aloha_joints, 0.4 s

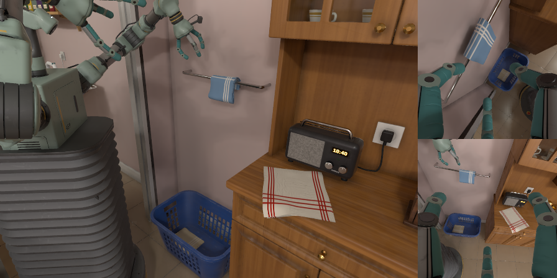R joints 118 53 -37 118 -109 109 -66, 359 -174 1377, 67 61 -43, 54 -79 -29, 142, tips 0 -82 147, 71 41 147, -71 41 147. L joints 127 49 -87 86 -139 130 -90, 553 360 1244, 48 13 -87, 23 -97 -2, 85, tips 0 51 147, 44 -26 147, -44 -25 147. Torso joints 314. Camera 531 -909 1400, 6 90 -43, 100 -7 0
[2.211, 0.850, -1.523, 1.496, -2.425, 2.271, -1.565, 0.60, 0.000, 0.051, 0.147, 0.044, -0.026, 0.147, -0.044, -0.025, 0.147, 2.054, 0.926, -0.654, 2.064, -1.896, 1.905, -1.154, 1.00, 0.000, -0.082, 0.147, 0.071, 0.041, 0.147, -0.071, 0.041, 0.147, 0.314]

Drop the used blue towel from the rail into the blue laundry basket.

[2.084, 0.586, -1.658, 0.930, -2.430, 2.145, -1.777, 0.60, 0.000, 0.051, 0.147, 0.044, -0.026, 0.147, -0.044, -0.025, 0.147, 2.055, 0.927, -0.653, 2.064, -1.894, 1.905, -1.154, 1.00, 0.000, -0.082, 0.147, 0.071, 0.041, 0.147, -0.071, 0.041, 0.147, 0.314]
